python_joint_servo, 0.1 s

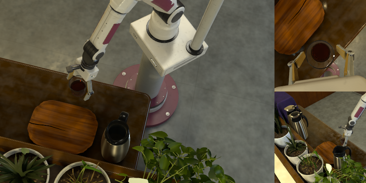R joints -7 30 120 0 10 0, 540 62 46, 34 4 -94, 12 -99 0, 124. Camera 849 749 1679, -30 -29 -91, -84 53 10
arm.servo_j([-0.118, 0.519, 2.102, 0.005, 0.171, -0.006])
arm.gripper.move(0.124)

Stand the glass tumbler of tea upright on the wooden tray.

arm.servo_j([-0.117, 0.527, 2.098, 0.005, 0.167, -0.006])
arm.gripper.move(0.084)
